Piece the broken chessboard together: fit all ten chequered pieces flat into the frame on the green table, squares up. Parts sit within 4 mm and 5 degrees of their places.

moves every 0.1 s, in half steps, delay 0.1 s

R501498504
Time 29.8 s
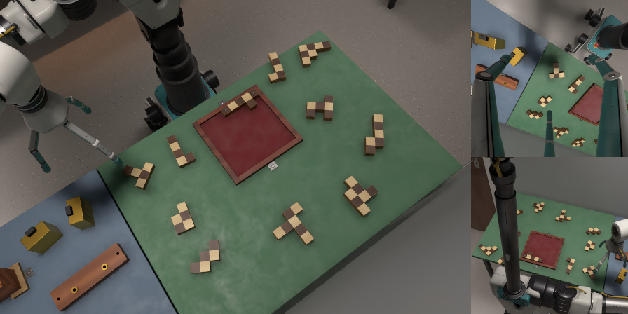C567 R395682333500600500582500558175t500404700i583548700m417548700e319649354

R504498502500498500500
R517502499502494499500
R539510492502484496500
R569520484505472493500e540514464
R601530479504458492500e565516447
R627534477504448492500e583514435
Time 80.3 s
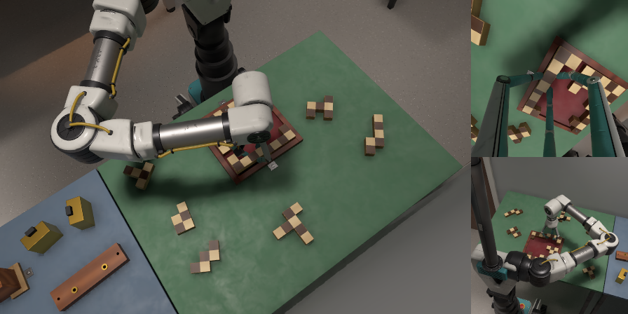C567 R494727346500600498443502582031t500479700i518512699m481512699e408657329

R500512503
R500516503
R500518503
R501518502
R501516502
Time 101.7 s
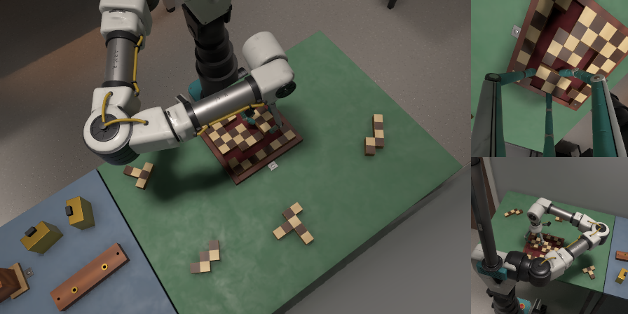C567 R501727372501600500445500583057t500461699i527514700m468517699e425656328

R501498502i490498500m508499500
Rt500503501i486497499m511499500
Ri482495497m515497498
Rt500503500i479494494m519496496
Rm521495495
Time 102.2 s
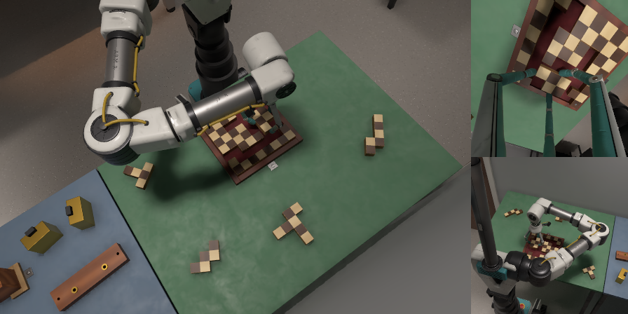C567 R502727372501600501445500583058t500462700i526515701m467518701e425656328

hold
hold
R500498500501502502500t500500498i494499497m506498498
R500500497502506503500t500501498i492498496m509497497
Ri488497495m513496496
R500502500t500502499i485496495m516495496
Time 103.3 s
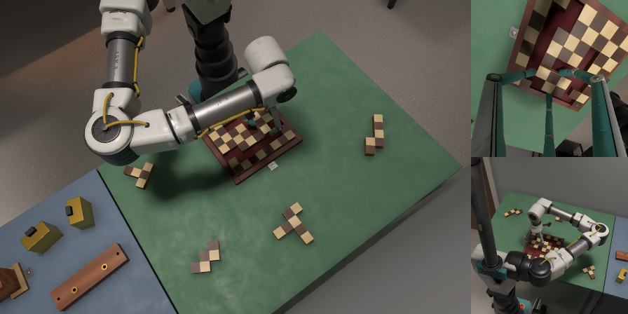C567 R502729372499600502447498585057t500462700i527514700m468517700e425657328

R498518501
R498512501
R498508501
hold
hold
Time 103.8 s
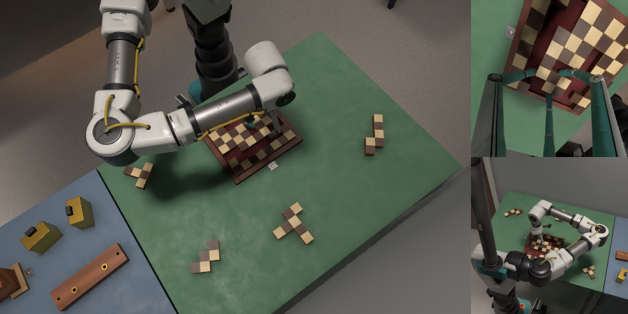C567 R501732371499600502447498585057t500462701i527514701m468518700e424659328

hold
hold
R501500502t500500499i498500500m502500500
Rt500501500i500500501m500500501
Rt500499500i501500500m499500500
R500496503t500498500i501501499m500500499
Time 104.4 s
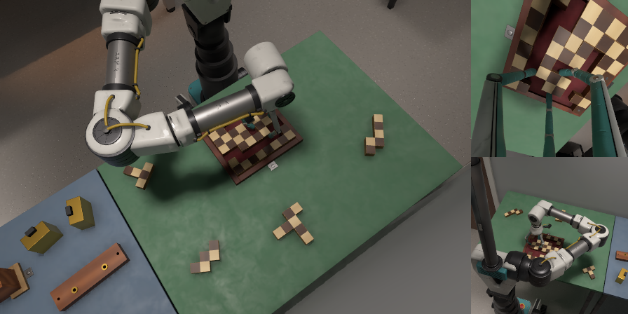C567 R501733371499600502447498585059t500461700i528515701m467518701e424659328

R500490503t500497500i501501499m499501499
R500484503t500497500i502502500m498502500
R500476503t500495500i508505500m495503500
R504472502t500499499i508505499m497502499
R521468501i505504499m500501499e517482499
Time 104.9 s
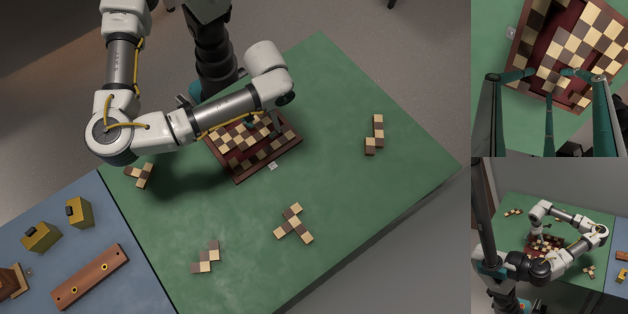C567 R501731371499600502447498585068t500457700i532517701m464520700e424659328

R547470499500502500500i501502499e544480501
R585478495498504501500t500501500
R619486493498506501500
R647492489498506501500
R664496488499506498500
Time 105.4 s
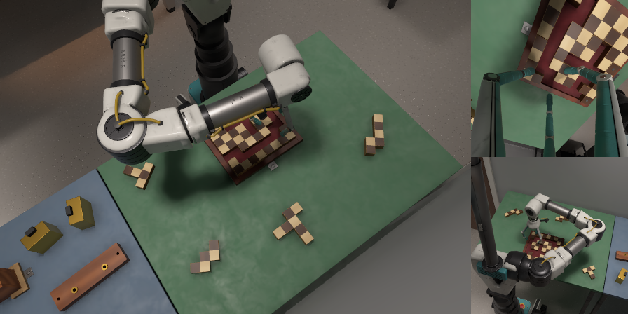C567 R511727370499600502448498586072t500458700i537521699m463521699e434656328

R671498488499508498500
R674498488498508497500
R677498488498508497500
R678498487498508497500
R678498487498508497500
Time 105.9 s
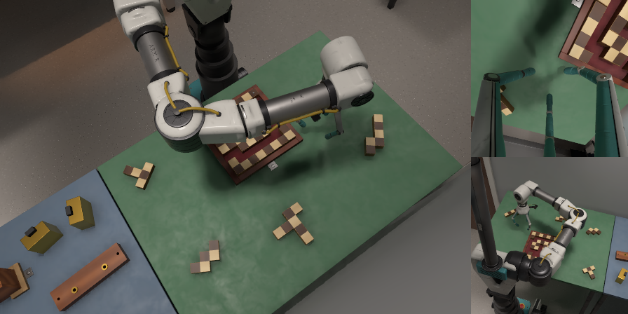C567 R544726367498600502453498588072t500458700i537521699m463521699e462655335

R675498487498508497500
R661498488498508497500
R642498490
R608502492496504495500
R573506493
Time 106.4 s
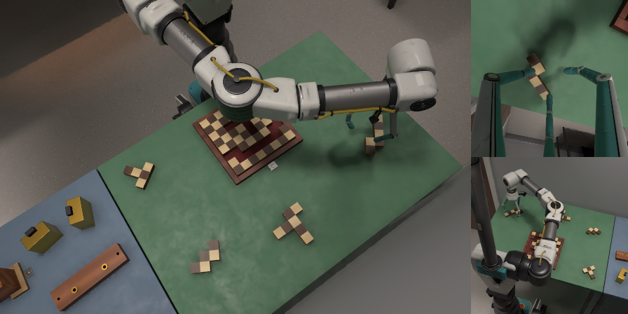C567 R577727364498600502457498590072t500458700i537521699m463521699e490654352

R540510496495502497500
R519508498
hold
R501502502
hold
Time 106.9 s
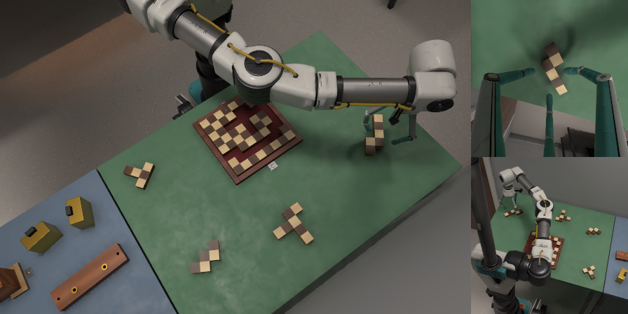C567 R587728363500600500459500591072t500458700i537521699m463521699e497654360

R498500501500500500500
hold
hold
hold
R497502502
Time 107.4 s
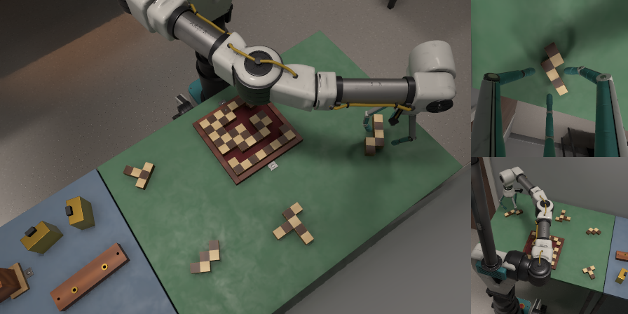C567 R587729363500600500459500591072t500458700i537521699m463521699e497654360

R496506501
R494510499
R494512499
R496520501
R497526502
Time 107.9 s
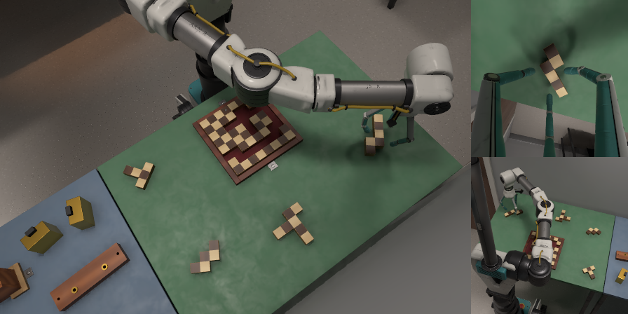C567 R586730363500600500459500591072t500458700i537521699m463521699e497655359

R500526503
R500520503
R500512503
hold
hold
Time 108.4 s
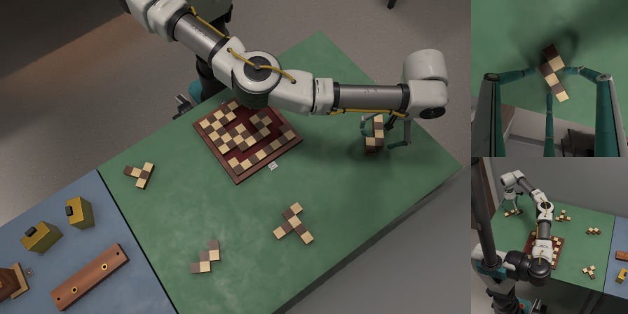C567 R586735363500600500459500591072t500458700i537521699m463521699e497657359

hold
hold
Rt500517500i485491500m515491500
hold
Rt500515500i485491500m515491500
Ri492496500m508496500
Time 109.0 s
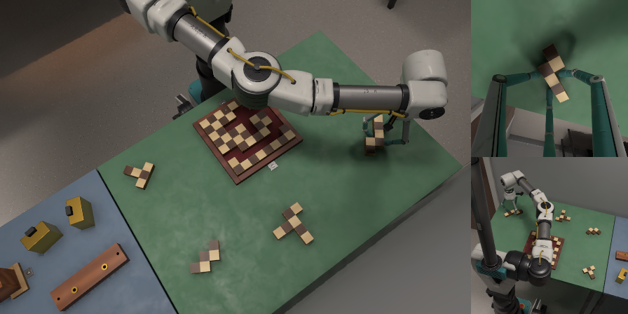C567 R586735363500600500459500591040t500474700i523513700m477513699e497657359

hold
Rt500502499i492496499m505498500
Rt500503499i489494498m507497499
Rt500504499i486493497m509497499
Rt500504499i484491496m510499498
Ri483490494m510501497
Rt500504499i482490493m510503496
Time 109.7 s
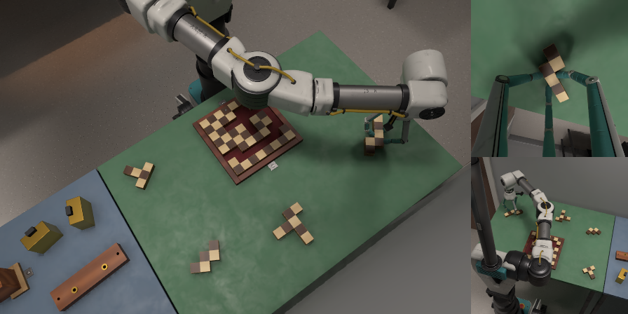C567 R586735363500600500459500591030t500478700i519511701m482508700e497657359

hold
hold
hold
R500486503
R500470503
R500448503
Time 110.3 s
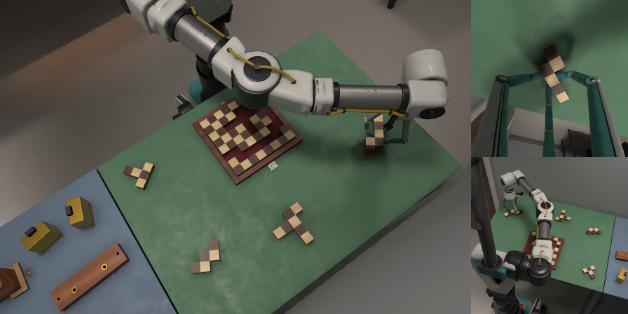C567 R586734363500600500459500591030t500478699i519511700m482508699e497657359

R500436503
R500446503
hold
hold
hold
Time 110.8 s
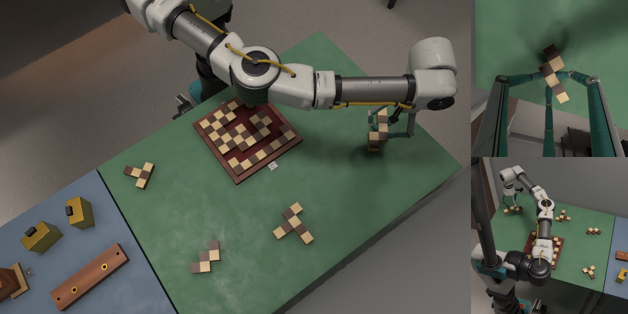C567 R586725363500600500459500591030t500478699i519511700m482508699e496653359

hold
R480494500500506500500
R455494497500512500500
R417494489501522502500
R385494483501530502500
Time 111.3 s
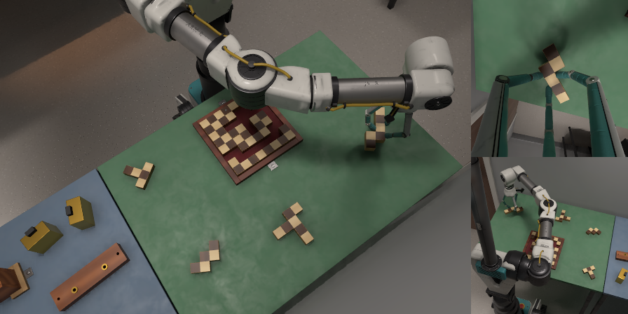C567 R582725362500600500462500592030t500478699i519511700m482508699e494652356

R359496479500536503500
R342498477500540503500
R333498476501542504500
R329498477501544504500
R329498477501544504500
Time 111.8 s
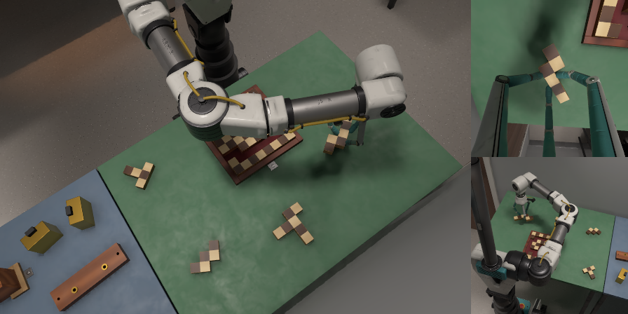C567 R554724357499600499486500599030t500478699i519511700m482508699e471653339

R330498478501544504500
R330498478501544504500
R332498477499544506500
R331498475499544506500
R332498477499544506500
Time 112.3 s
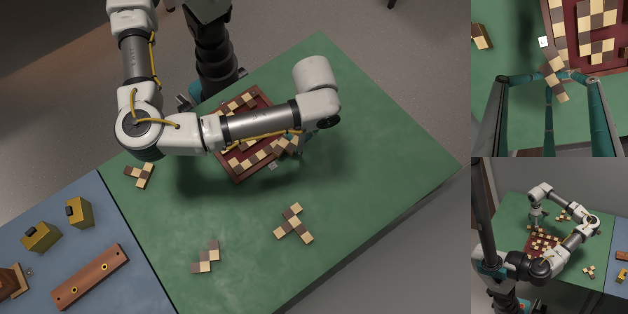C567 R521725352498600499515501599030t500478699i519511700m482508699e440655329

R344498480501542504500e345494500
R364498482501536504500
R396502487501528504500
R430506492500518503500
R462510497500510503500
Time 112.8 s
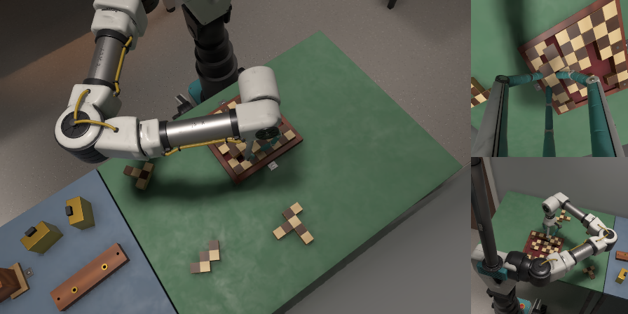C567 R493725348496600500539501592030t500478699i519511700m482508699e412654328

R483508501
R496506501500502503500
R500502503
hold
hold
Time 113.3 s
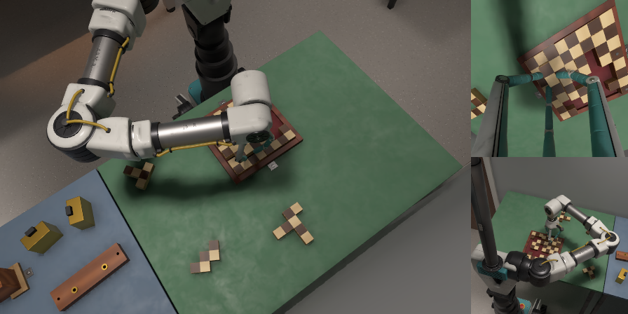C567 R490727348495600500542502591030t500478699i519511700m482508699e407655329

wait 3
R501498502
R502500503
R502502503
R502506503
R501508502
R501510502
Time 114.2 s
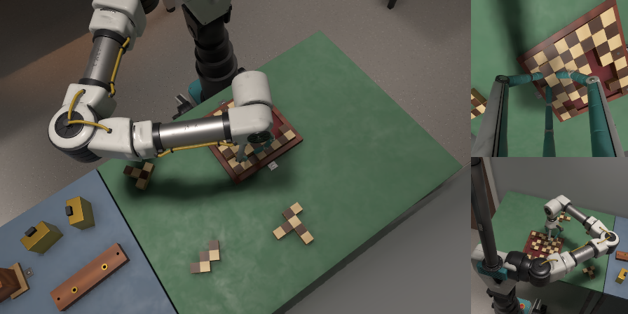C567 R490728348495600500542502591030t500478699i519511700m482508699e408655329

R501508502
R500506503
R500506503
R500504503
hold
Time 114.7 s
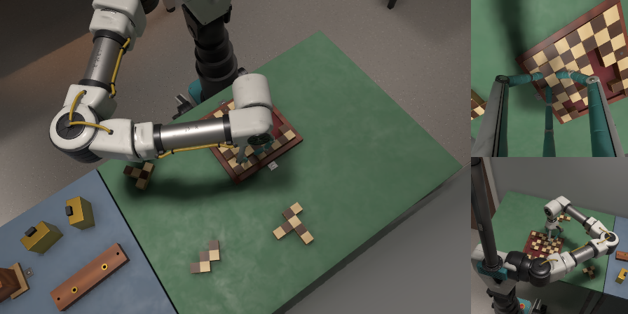C567 R490729348495600500542502591030t500478699i519511700m482508699e408656329

hold
hold
R500500503t500500501i498499500m500501501
Rt500500501i499500500
Rt500500499i500500499m500501500
R501496502t500499499i500500499m500501499
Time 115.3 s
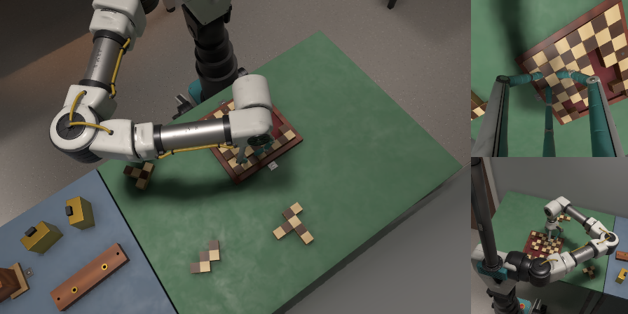C567 R490730348495600500542502591032t500477700i521512701m481509700e408656329

R501490502t500498499i500500499m499501499
R501484502t500497500i501501500m498502500
R501476504t500494500i505503500m495503500
R501472504t500494501i506503500m493505501
R501472504t500496500
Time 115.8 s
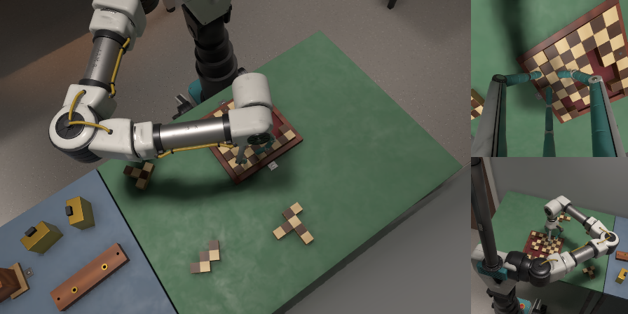C567 R490728348495600500542502591042t500472699i524514700m478512699e408656329

R500476503
Rm499501500
Rm499501500
hold
hold
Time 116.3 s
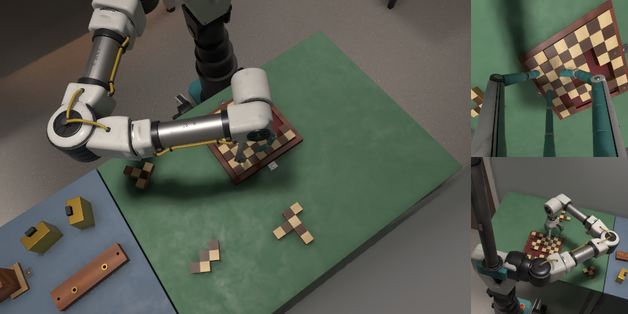C567 R490725348495600500542502591049t500469699i527516700m473515700e408654329

R508504491500484500500t500497500i502501499m498502500
R516510478502464499500t500494500i504503499m495503500
R528510461503438500500
R537506443504414499500
R544500430503394498500e523494497
R549498420505380496500
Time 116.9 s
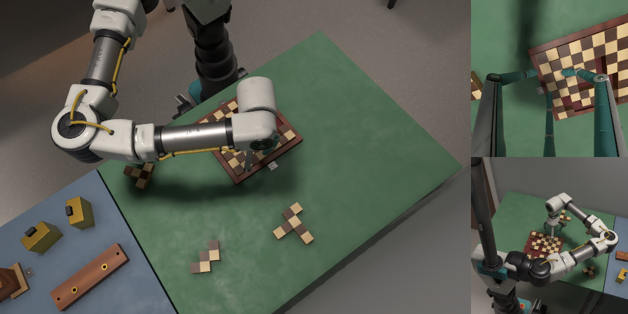C567 R493726343495600501517500599060t500464699i531518699m469518699e410655329

R551496416505372496500
R553496415503370498500
R555498414502368496500
R555496414502368496500
R553496415502368496500
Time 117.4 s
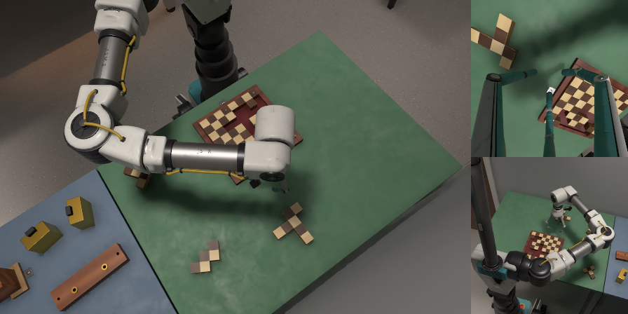C567 R503726326496600501438497579060t500464699i531518699m468518699e417654328

R552496414501368494500
R552496414501368494500
R553496415499368496500
R549496420498378497500
R542498431498392497500
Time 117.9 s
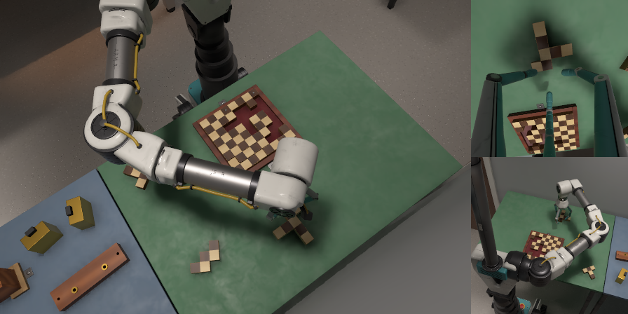C567 R514726309499600501400499502060t500464699i531519699m468518699e428654328

R533502448498418497500
R521506466499442498500
R514508482499468498500
R507508492
hold
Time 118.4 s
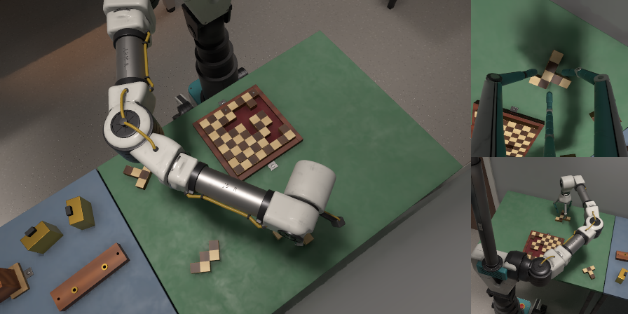C567 R520727298500600501414500449060t500464699i531519699m468518699e436654328

hold
hold
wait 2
R497508502
R496518501498498501500
R496528501
